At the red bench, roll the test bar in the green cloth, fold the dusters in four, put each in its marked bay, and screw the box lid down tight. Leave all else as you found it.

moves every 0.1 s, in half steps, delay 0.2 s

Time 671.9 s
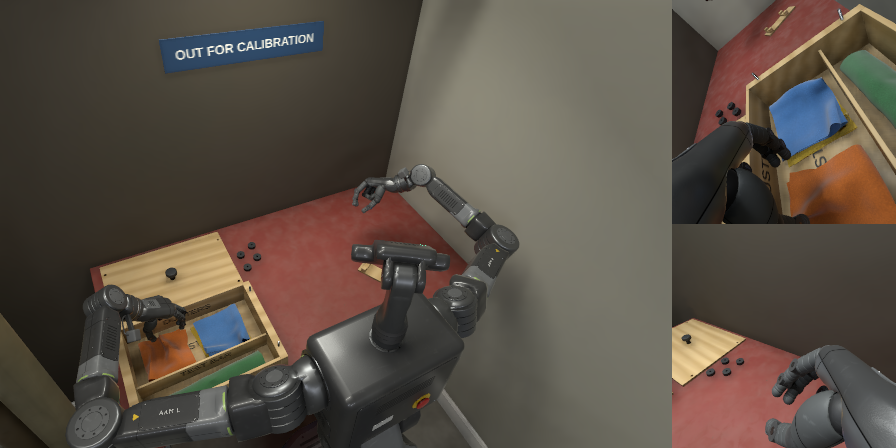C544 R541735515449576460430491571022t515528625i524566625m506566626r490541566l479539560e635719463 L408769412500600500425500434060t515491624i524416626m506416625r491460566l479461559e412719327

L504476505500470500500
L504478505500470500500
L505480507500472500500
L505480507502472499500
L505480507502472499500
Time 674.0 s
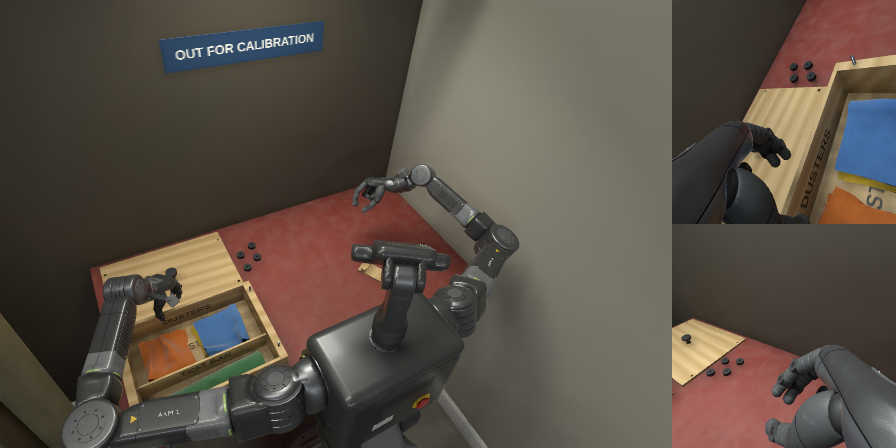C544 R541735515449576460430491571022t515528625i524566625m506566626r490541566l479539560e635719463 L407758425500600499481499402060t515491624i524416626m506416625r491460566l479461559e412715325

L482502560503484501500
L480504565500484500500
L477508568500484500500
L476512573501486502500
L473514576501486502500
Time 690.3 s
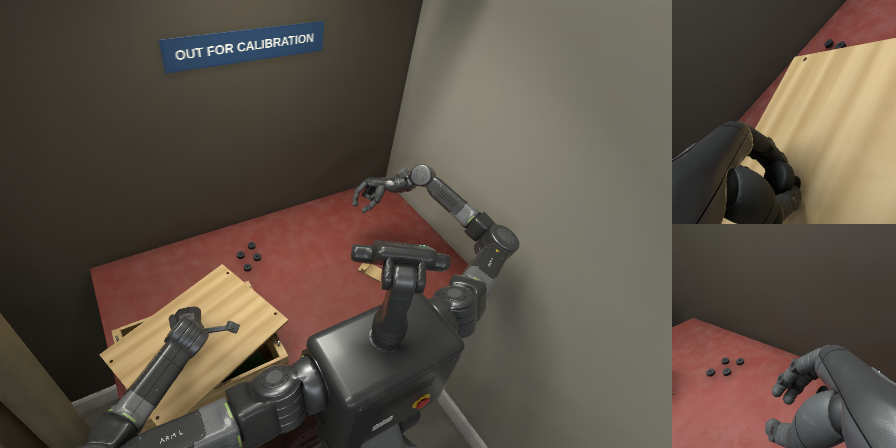C544 R541735515449576460430491571022t515528625i524566625m506566626r490541566l479539560e635719463 L430762405492599507531509405009t519464622i519437624m506443623r490457556l478459551e419708302

Lt499478491i499523491
hold
hold
hold
hold
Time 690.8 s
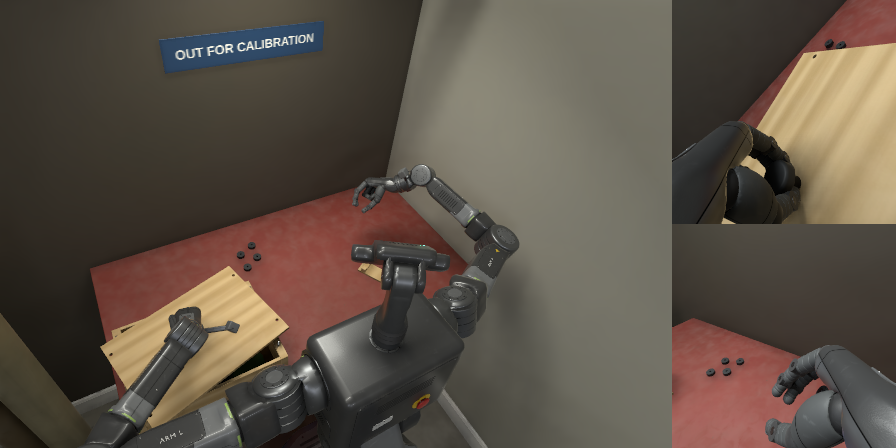C544 R541735515449576460430491571022t515528625i524566625m506566626r490541566l479539560e635719463 L430762405492599507531509405009t517464622i521438624m507443623r490457556l478459551e419708302

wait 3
L500492500t499478491
L500490500t498483494i499517494m500502500
L502486499t497487496i499515495m500500501
L502486499t496490497i500514495m500499500
Lt496492498i500513496
L500494500500502500500t496493498i499512496
L500494500500504500500t497493498i498512496
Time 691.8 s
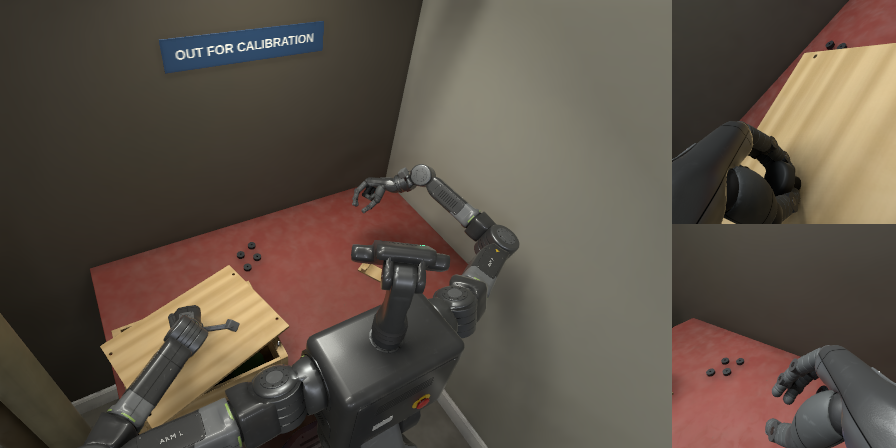C544 R541735515449576460430491571022t515528625i524566625m506566626r490541566l479539560e635719463 L430761405492599507531509405011t516466622i523438624m507441624r490457556l478459551e419708302

L500494500500504500500t498493498i498510497m500499500
L502494499500504500500i499509497
L502496499501504502500t498493498
L502496499503506501500t500493498i500508497m499502498
L500496500502506499500t499493498
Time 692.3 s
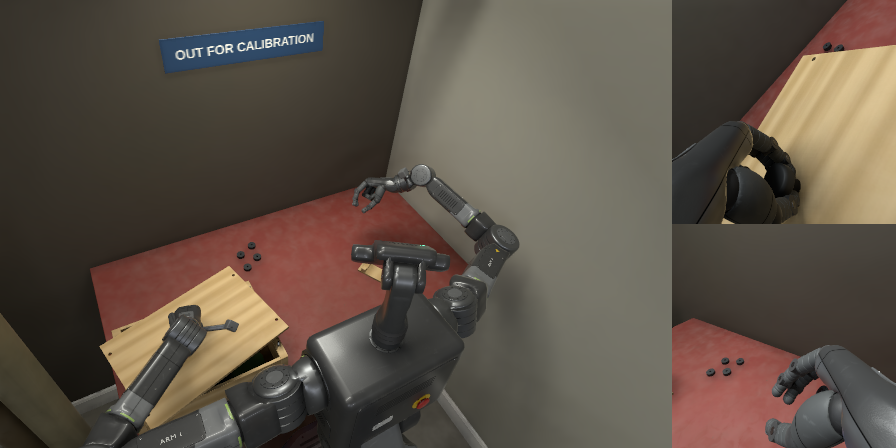C544 R541735515449576460430491571022t515528625i524566625m506566626r490541566l479539560e635719463 L430760405492599507529509405012t515467623i522439624m507440624r490457556l478459551e420707302

L500494500500506500500m500503499
L502494499i499507498
L502494499500506500500
L502496499500506500500
L502496499500506500500
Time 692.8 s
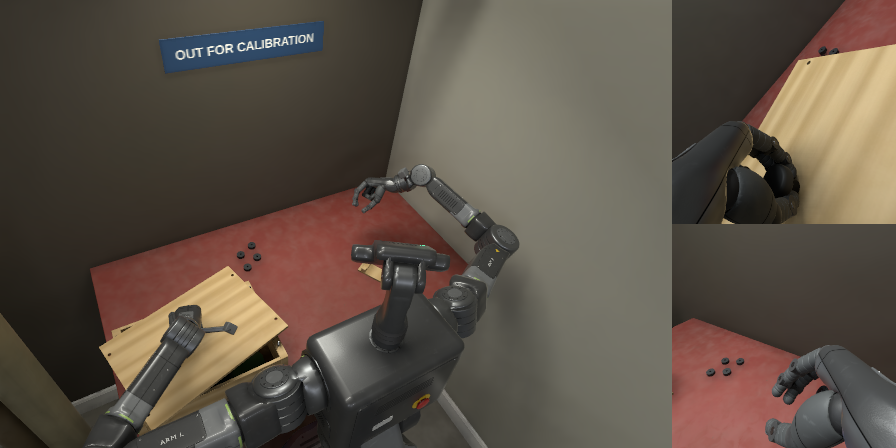C544 R541735515449576460430491571022t515528625i524566625m506566626r490541566l479539560e635719463 L430760405492599508524510404012t514467623i523441624m506441623r490457556l478459551e420707301

hold
L502494499503504501500
L503494501503506501500t500493498i499506498
L503494501500506500500
L501494502500506500500
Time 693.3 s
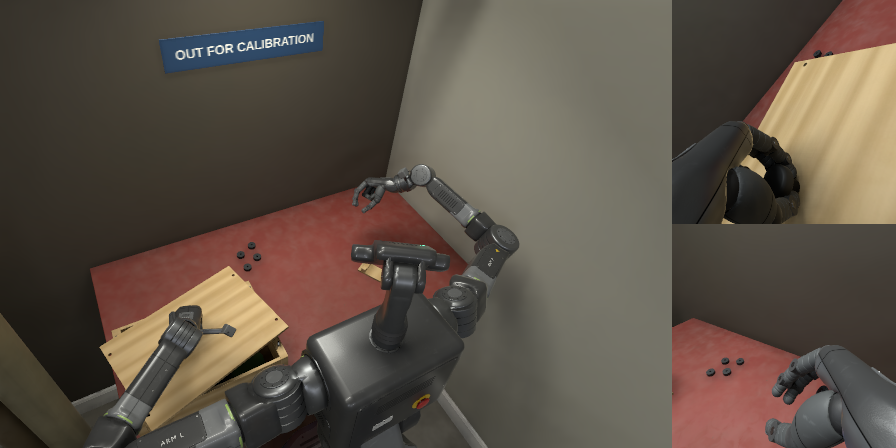C544 R541735515449576460430491571022t515528625i524566625m506566626r490541566l479539560e635719463 L430761405492599509520511403012t515468623i523441624m507440624r490457556l478459551e420707300

L500494500
L500496500500504500500
L502496499500504500500m499503498
L502494499500506500500
hold
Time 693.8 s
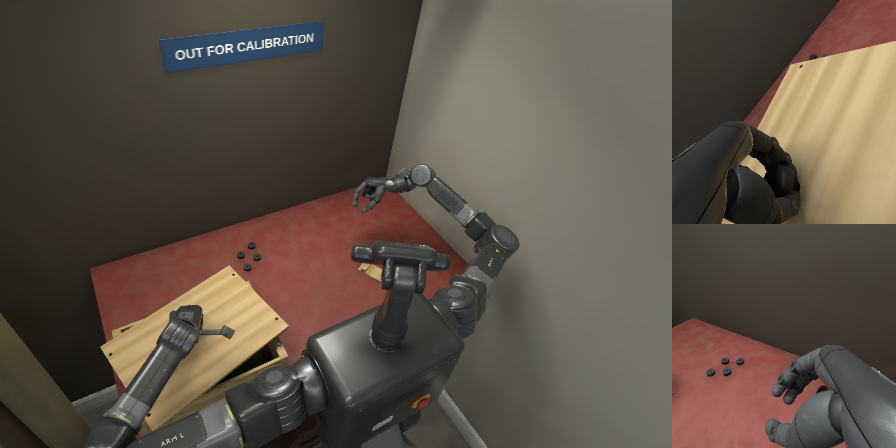C544 R541735515449576460430491571022t515528625i524566625m506566626r490541566l479539560e635719463 L430761405492599509516510402012t515468623i523441624m506440624r490457556l478459551e421707300

hold
L500496500503502501500
hold
hold
L502494499
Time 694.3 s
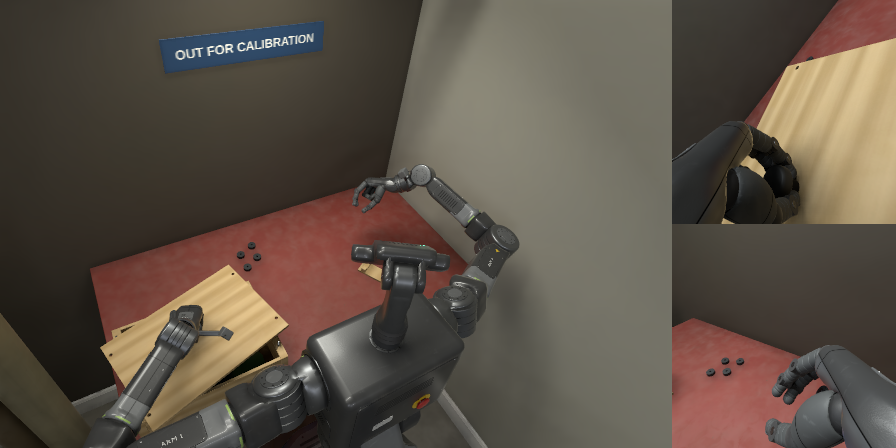C544 R541735515449576460430491571022t515528625i524566625m506566626r490541566l479539560e635719463 L430761405492599510514511402011t515467623i523442624m506440623r490457556l478459551e421706300

Lt499494499i499504499m500504498
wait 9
Lm500505497
hold
L502494499498500501500
L503494501499500503500
L503494501499500503500
L503494501499500503500
